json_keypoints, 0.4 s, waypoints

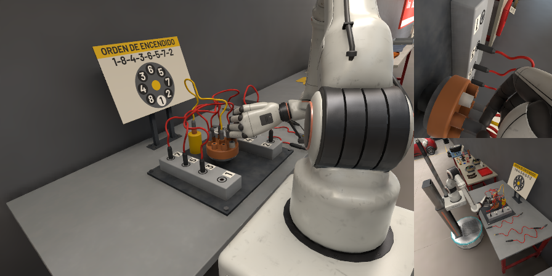R 495 -308 957, 92 -17 -35, 19 98 2, 0, tips 21 50 155, 26 78 157, 10 64 89, -15 61 80, -31 59 72. Base. Camera 0 383 1328, 61 -67 -43, -76 -64 -7
{"arm": {"points": [384.9, -287.0, 999.6, 493.4, -317.5, 957.1, 497.2, -297.9, 957.5], "thumb": [21.4, 50.5, 154.7], "index": [26.1, 77.8, 156.7], "middle": [9.6, 64.0, 89.2], "ring": [-14.5, 60.5, 79.5], "little": [-31.1, 59.3, 72.1]}, "base": [0.0, 0.0, 0.000]}

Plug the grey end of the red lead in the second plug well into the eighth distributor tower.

{"arm": {"points": [385.5, -287.8, 998.5, 493.7, -318.5, 955.6, 497.6, -298.9, 956.0], "thumb": [28.8, 79.4, 137.5], "index": [32.2, 49.2, 137.6], "middle": [9.6, 63.5, 89.1], "ring": [-14.8, 60.4, 79.7], "little": [-30.4, 59.0, 72.4]}, "base": [-0.2, 0.0, 0.000]}
